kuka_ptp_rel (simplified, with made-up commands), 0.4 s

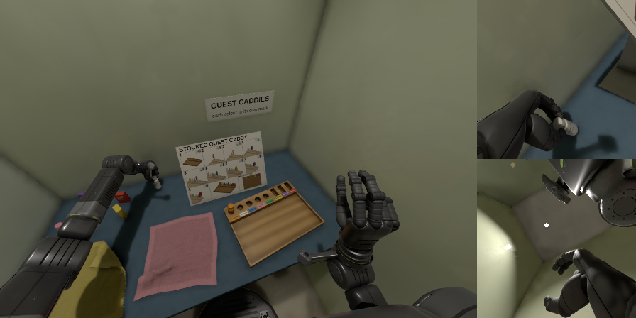R joints -37 12 9 139 13 57 -17, 243 -261 443, 83 -10 55, -52 23 82, 50, tips 15 14 124, 24 79 125, 6 80 125, -10 40 66, -22 39 59. L joints 46 28 -29 57 41 -57 -3, 639 323 92, 0 0 -100, -99 13 0, 16, tips 15 -29 124, 24 -61 125, 6 -60 125, -10 -41 58, -22 -41 52. Torso joints 391. Base. Head -9 43. Camera 73 -12 689, 73 -11 -68, -15 -99 0

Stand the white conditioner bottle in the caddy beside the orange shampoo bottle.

R: PTP_REL {A1 0.05, A2 0.01, A3 0.01, A4 0.05, A5 0.02, A6 -0.10, A7 -0.01}
L: PTP_REL {A1 -7.62, A2 4.72, A3 -1.26, A4 24.04, A5 -1.81, A6 -9.54, A7 11.13}
L: GRIP(1.2)
L: SET_thumb({thumb_x -0.1, thumb_y -2.2, thumb_z -0.8})
L: SET_index({index_x 0.1, index_y 1.5, index_z -0.3})
L: SET_middle({middle_x 0.1, middle_y 1.2, middle_z 0.2})
L: SET_ring({ring_x -0.9, ring_y -1.2, ring_z -1.3})
